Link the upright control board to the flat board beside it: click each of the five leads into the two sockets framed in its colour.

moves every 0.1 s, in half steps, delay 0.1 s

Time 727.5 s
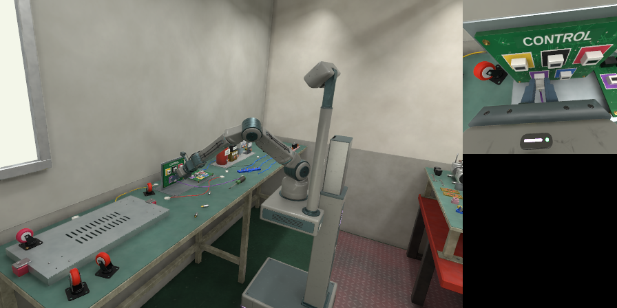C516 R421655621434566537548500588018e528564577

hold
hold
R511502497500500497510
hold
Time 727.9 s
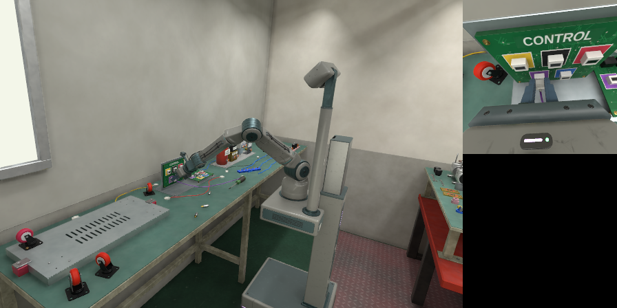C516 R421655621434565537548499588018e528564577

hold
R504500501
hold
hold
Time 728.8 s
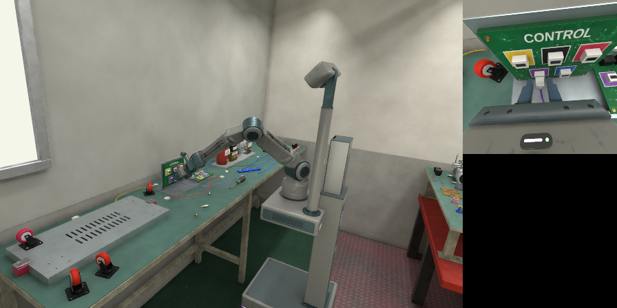C516 R422655620435566537548499588028e529563578

R515488498500502500500
R525480496500504500500
R538474503500510500500
R553468516499518499505
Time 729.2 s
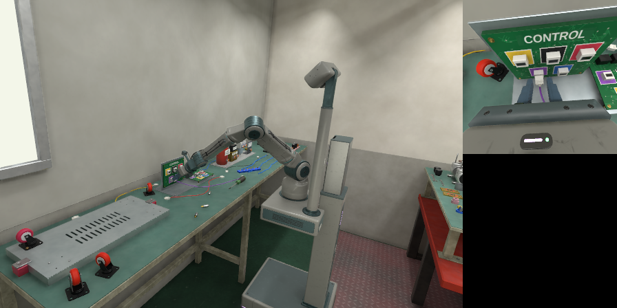C516 R426652619435566538550499587028e533560576

R567468537497530497500
R576472556497538497500e528482485
R583484573496548499500e518492484
R587492582496554499500
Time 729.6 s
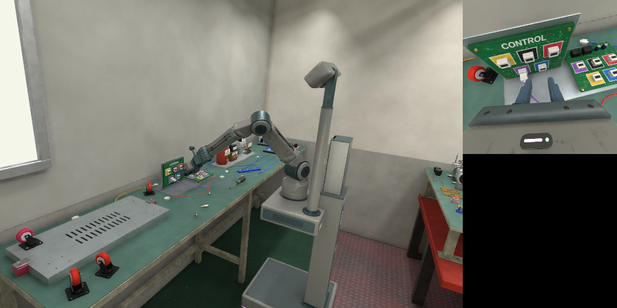C516 R439645628446568550568499574033e540554575

R593496591497558497500
R597500589497558497500
R600502583496556499500
R603504580494556497500
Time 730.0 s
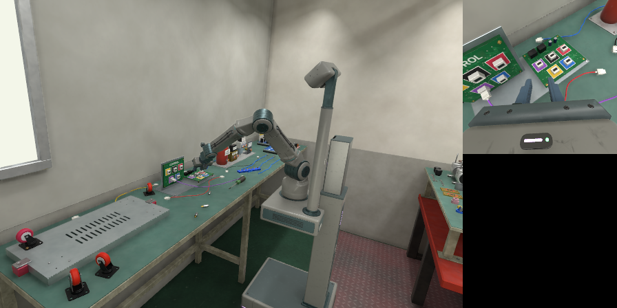C516 R458644646471570565591500541033e541552577

R607502576496554499500e496502507
R608502572496552499500e496502504
R610502563496550499500e496500507
R612504561494550500500e496498513
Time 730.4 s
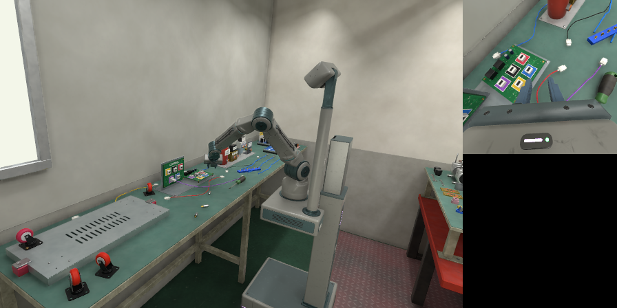C516 R480644661497572569600500504033e540550581

R612506559496550502500
R613508554497548500500
R611514550497546500500
R604524546497542500500
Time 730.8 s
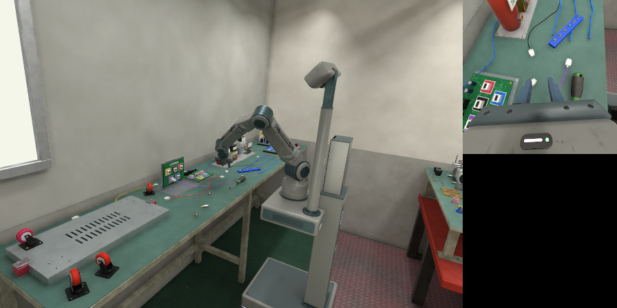C516 R502645673520574564595501470033e540549587

R590536541497536500500
R575544533497530500500
R558546526499522501500
R539544519499514501500e470526500
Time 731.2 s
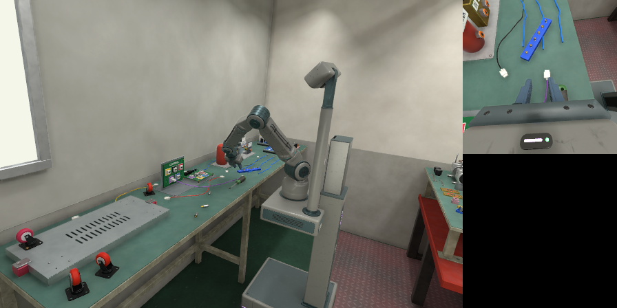C516 R520652681535575556585500447033e534552593

R522534512
R510524507499504499500
R504514504500502500500
R503508503
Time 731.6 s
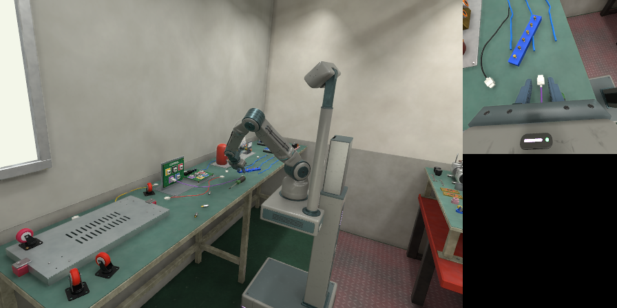C516 R524658683538575554582500443033e530555595

hold
R501502501
hold
hold
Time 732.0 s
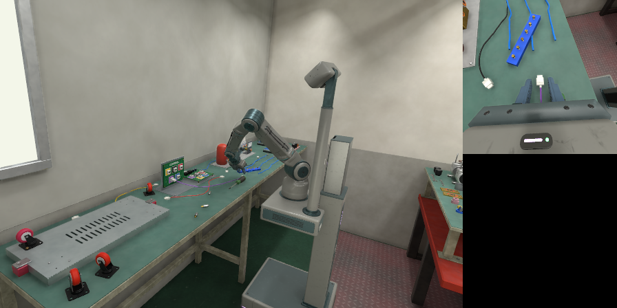C516 R524659683537575554582500443033e530555595

hold
R502506504
R503510506
R506522508
R509530511
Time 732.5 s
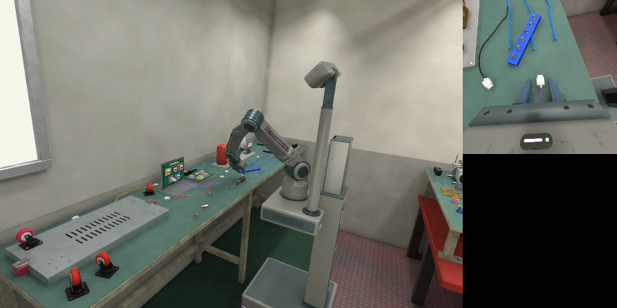C516 R524660683537575554582500443033e529556595

R506534511
R505530507
R502520504
R501512501
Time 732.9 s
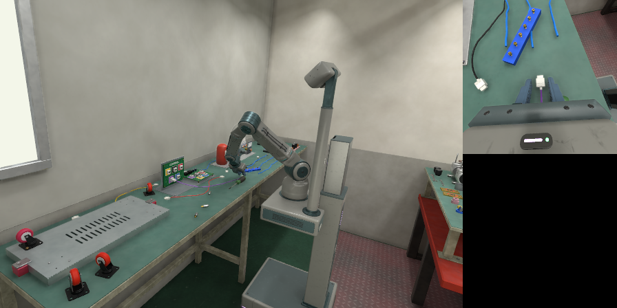C516 R525666685537575554582500443033e525560597

hold
R501504501
R501502501500500500467
hold
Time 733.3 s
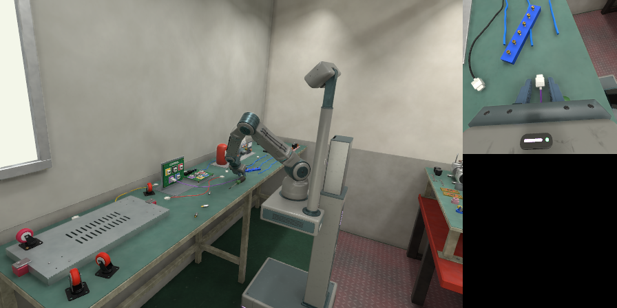C516 R525667685537575554582500443033e525560597

hold
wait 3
R501500501
R501494501
R499480501499500501500
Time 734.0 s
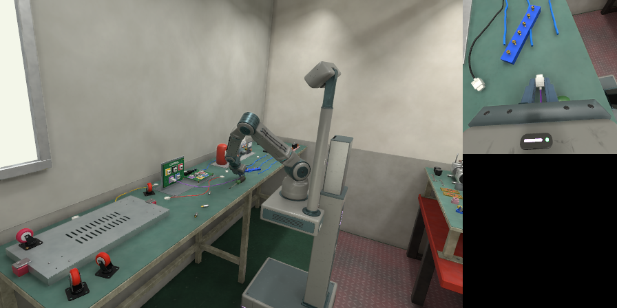C516 R525666685537575554582500443018e526560597

R494468500500502506500
R484460496505506513500
R471458493508508521500
R451464485510514534500
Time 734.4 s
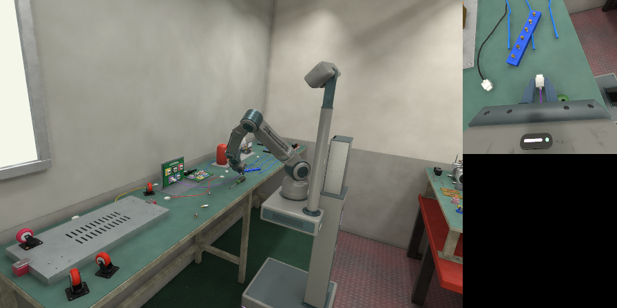C516 R523659684534576555580506441018e531554595

R435472482511520545500
R421480477510524555500e522494452
R414486476508526559500
R410488474504528561500
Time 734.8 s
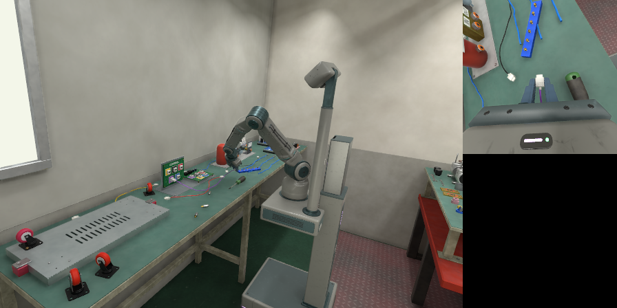C516 R508653679516581557564535432018e536551589

R407490475501528561500
R407490475499530561500
R408488473496530561500
R408488473491528560500
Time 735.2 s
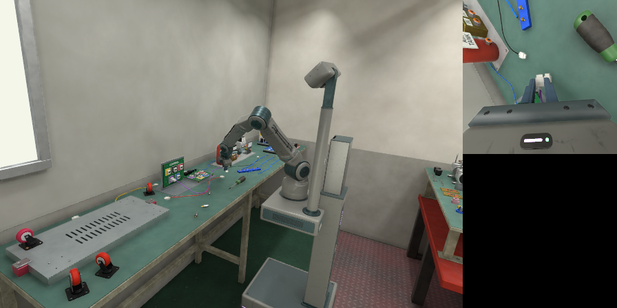C516 R489651673492582556528556422018e538550586

R411490476489528560500
R411490476483526560500
R413490477480524560500
R415490477476522559500
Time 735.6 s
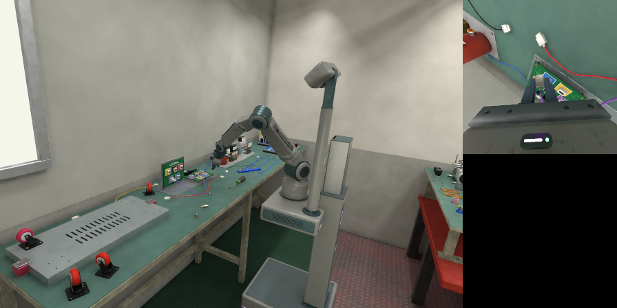C516 R470648666468579552488551415018e539548590

R417494478474520558500
R423496481470518554500
R430502485470516548500
R439512490472510539500
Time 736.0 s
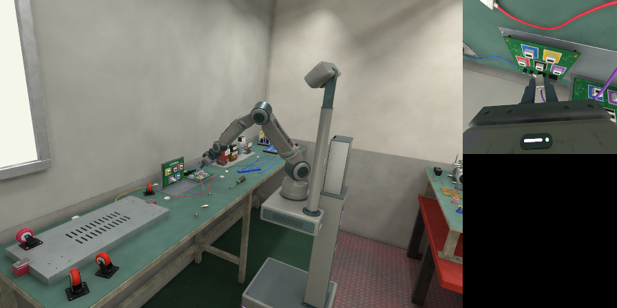C516 R453647661445572543459522412018e541544606

R450524492477506531500
R465532500485502519500
R479536502493500510500
R489532503496500504500
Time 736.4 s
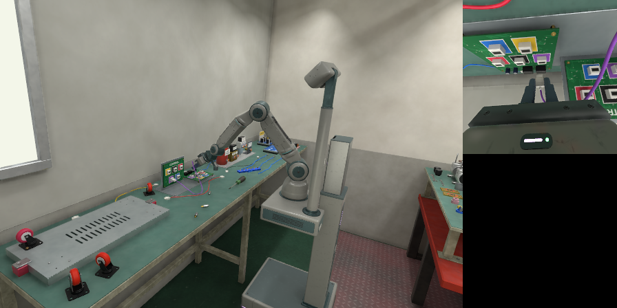C516 R443651660435566537452501412018e538547620

R497524503499500501500
R501514501
hold
R504504501
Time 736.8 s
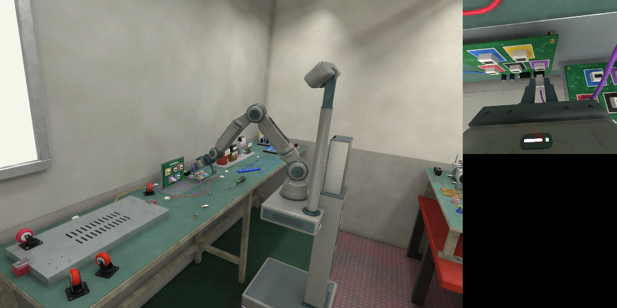C516 R442655660434566536452500412018e536549622

hold
hold
hold
hold
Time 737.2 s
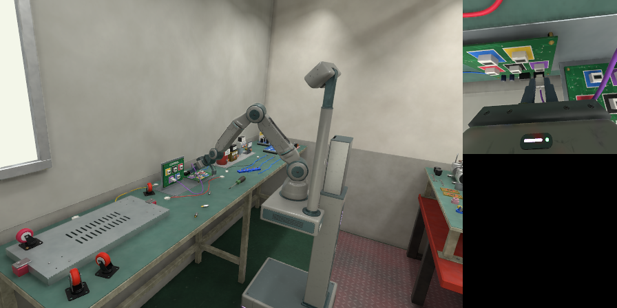C516 R442655660434566536452500412018e536549622

R501504501
R501508501497498500500
R501514501496498499500
R503518503
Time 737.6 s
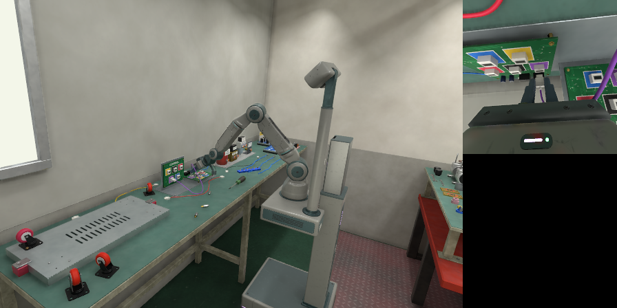C516 R442656660434566535453499412018e536549624

R501522501
R503524500
R503530500499500499500
R504536501
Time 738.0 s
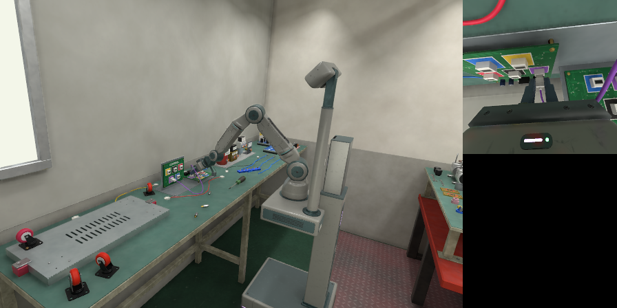C516 R442659660433565535453499412018e535551625

R503536503e482518499
R503532503e483516498
Re484514491
hold
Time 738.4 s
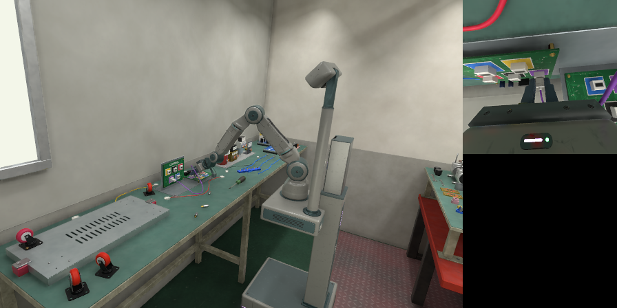C516 R442660660432564535453499412018e534552627

R503524503
R503516503
R503508503
R503500503
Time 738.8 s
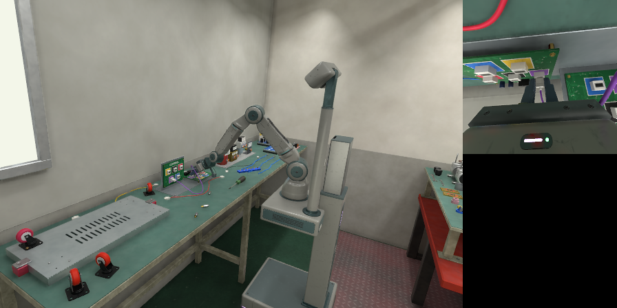C516 R442660660433566535453499412018e535551627

R503498503497500497500
hold
hold
R503498503500500500510
hold
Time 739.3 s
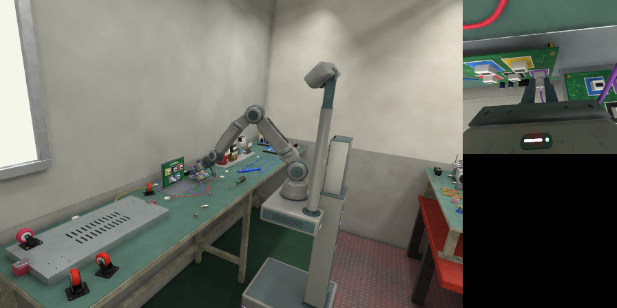C516 R442660660434567534453499412018e535551626

hold
R504504501
hold
hold
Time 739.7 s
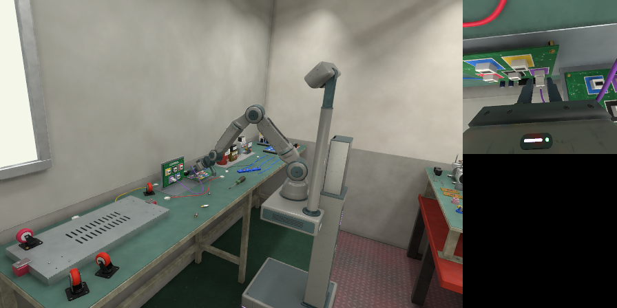C516 R442659660434567534453499412028e535551626

hold
hold
R503504503
hold
R503506503
R503504503
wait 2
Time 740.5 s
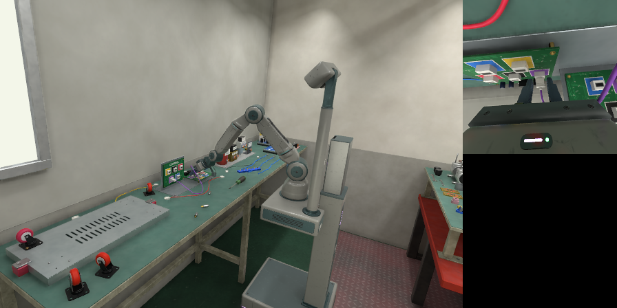C516 R442659660434567534453499412028e535551626

R507500501
R510496498
R518484495
R526468489
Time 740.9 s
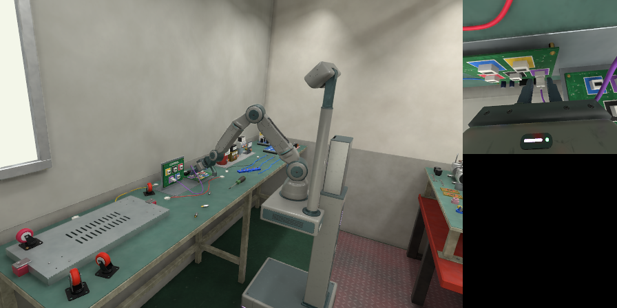C516 R443658659434567534453499412028e537549625

R536448484
R540430483499500501500
R538414486
R531408493494502503503
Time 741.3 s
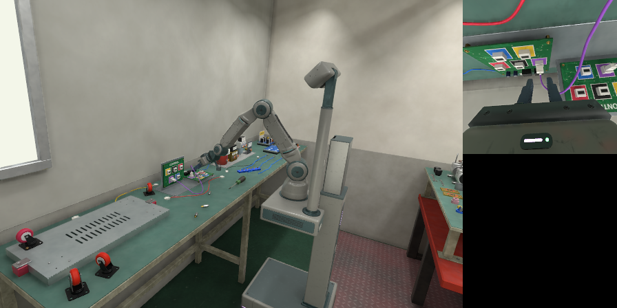C516 R451644655434567534453498412028e549540619

R514410505486502503500
R502420518478502507500
R484432532466504510500
R474438541457506512500
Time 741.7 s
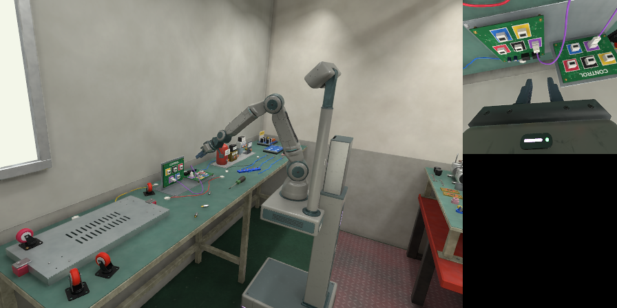C516 R451625657431568525452483414031e560534620

R462438547447508511500e496508543
R458436549440510510500
R455442549435512506500
R458448549435516500500
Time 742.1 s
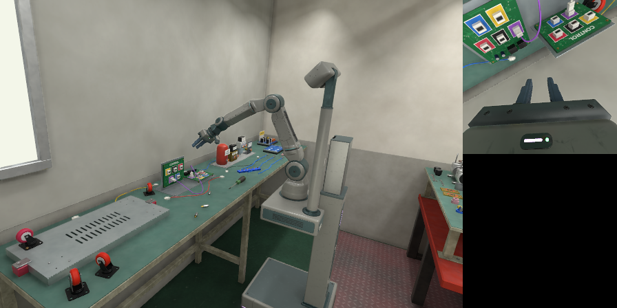C516 R442612667429570502447448433031e558537630

R464460546436520496500
R468472541439522493500
R473486538440526489500
R476498532441528484500
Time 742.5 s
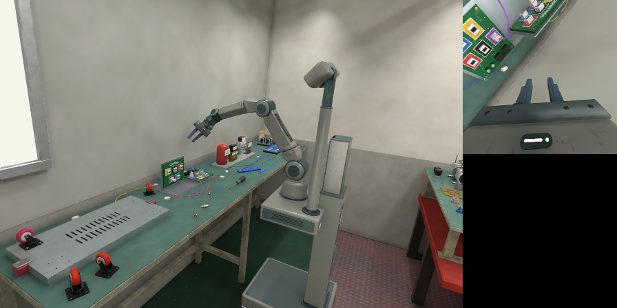C516 R434606677432571481435430470031e547546639

R480512525444532481500
R485524519448534480500
R490540520451538480500
R493558529451540477500
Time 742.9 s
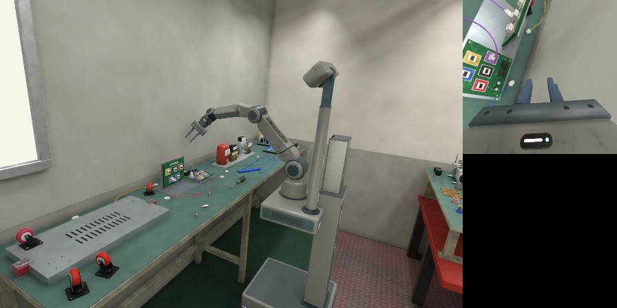C516 R430610682438572470422439513031e539556647

R496574529452542475500
R497586524455542475500
R499596518458544475500
R502606518458544475500
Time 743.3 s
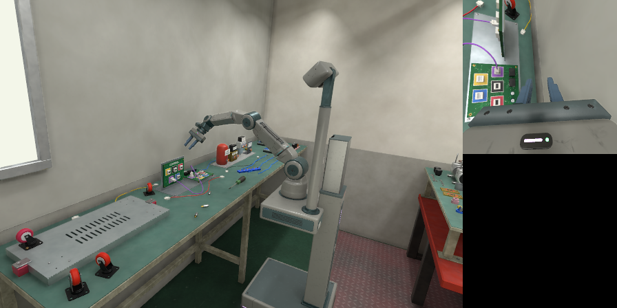C516 R428627687442573464423465553031e532567653

R502610518462542476500
R502608515466538477500
R502596510475530483500
R502582507481524488500
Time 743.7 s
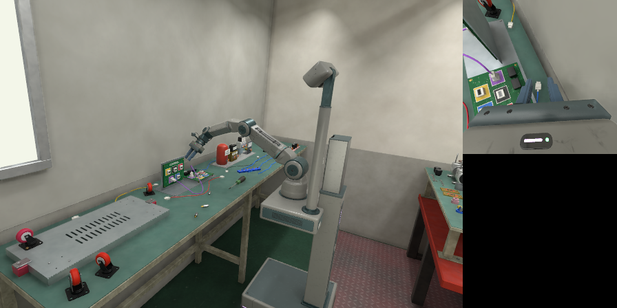C516 R428649691445574462437493577031e527579658

R501556501488516492500
R501536499
R500518497499502499500
R501510499
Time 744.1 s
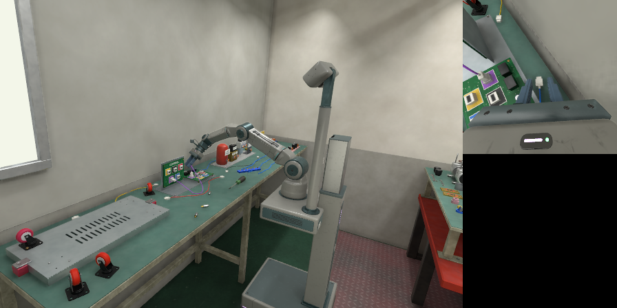C516 R428658691445574462443500582031e525583659

hold
hold
R504500498
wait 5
R504498496
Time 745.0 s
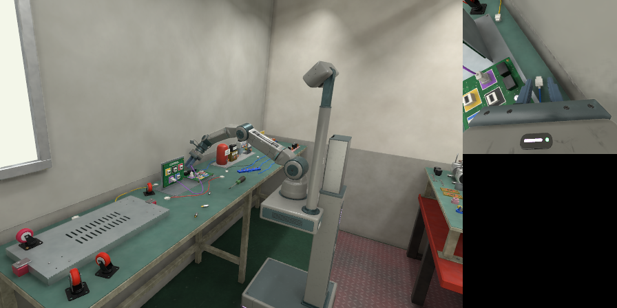C516 R427658691445574462443500582031e525584659

hold
hold
R504500498
hold
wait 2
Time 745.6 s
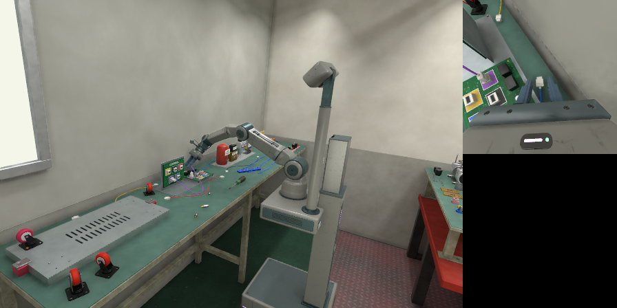C516 R428658690445574462443500582031e525583659

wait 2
R501504499500500500496
R501510496
R498524493
R497532492
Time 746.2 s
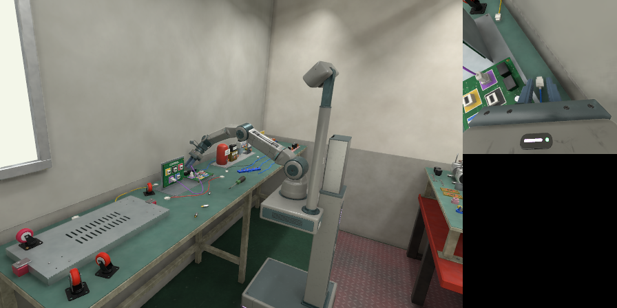C516 R427660690445574462443500582027e525584659

R498536493500498500500
R501532496
R503520497
R503510500
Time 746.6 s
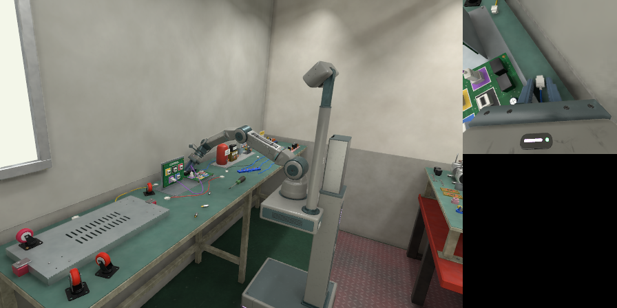C516 R426666689446574461442500582027e523588659

hold
hold
R504502498501500501473
hold
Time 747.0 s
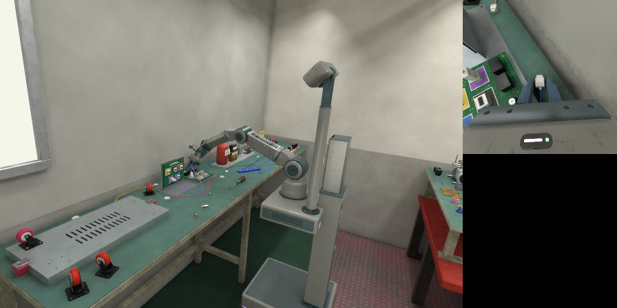C516 R426667689445574461442500582018e523588659

R503502497500500500500
hold
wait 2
R503498500
R503488500e489508498
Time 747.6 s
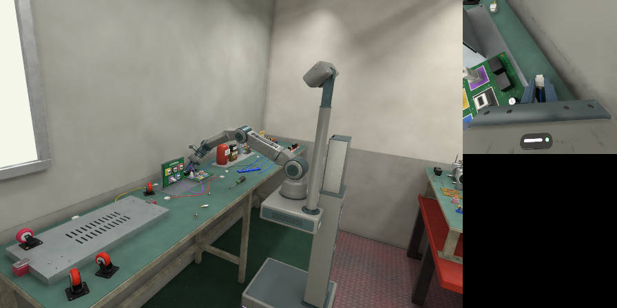C516 R426667689445574461442500582018e523588659

R503470500e489490498
R503454497e493474502
R504446498e496470504
R503442500e497468503
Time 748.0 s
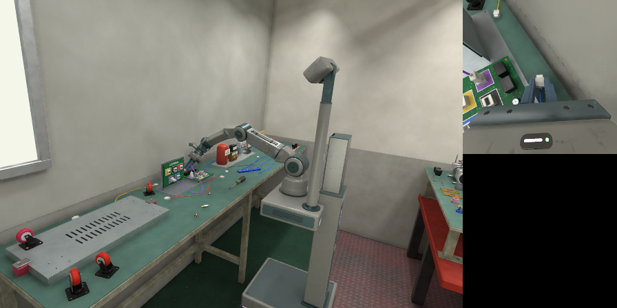C516 R426660689445574461442500582018e523580658

R504446498e496470504
R504454498e496474504
R506456500e495476506
R503456500e493478505
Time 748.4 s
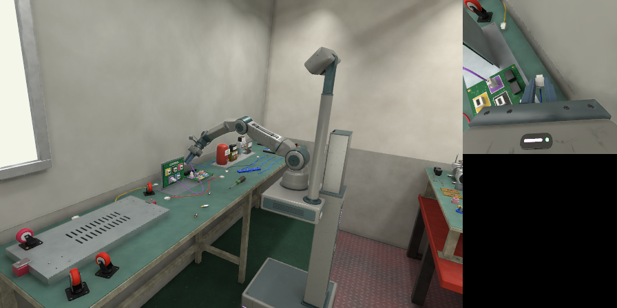C516 R426649689445574461442500582018e523570658

R503458500e493478505
R504460498e493478505
R504464498e495480506
R504476498e493492507
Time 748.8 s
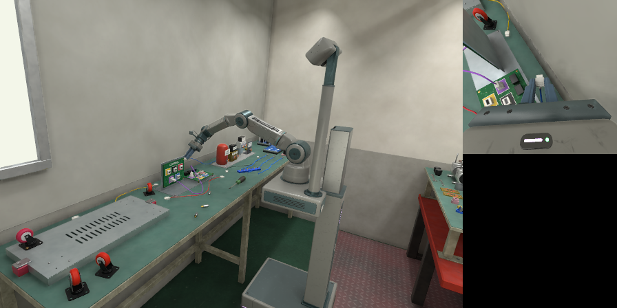C516 R426640689445574461442500582018e523561658

hold
hold
hold
hold
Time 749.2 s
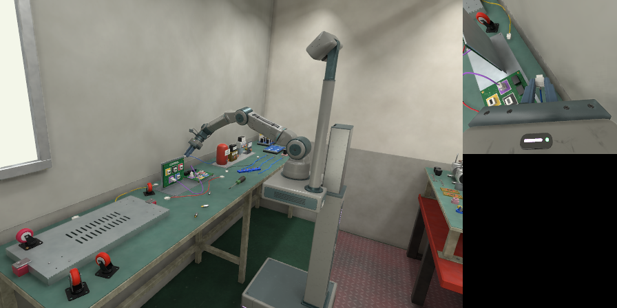C516 R426638689445574461442500582018e523559659

hold
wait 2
R504496498
R506490497500502500500
R510476495500508500500
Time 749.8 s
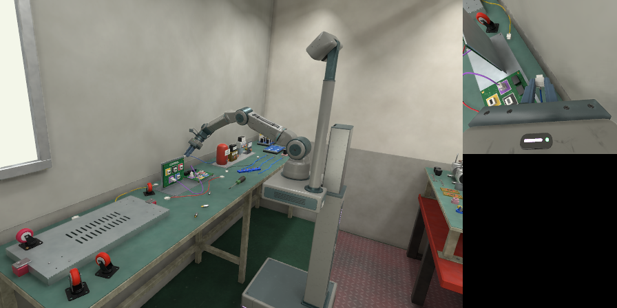C516 R426638689445574461442500582018e523558658

R514462491500512500500
R519438485500520503500
R523422478499526501500
R527404473500534500500
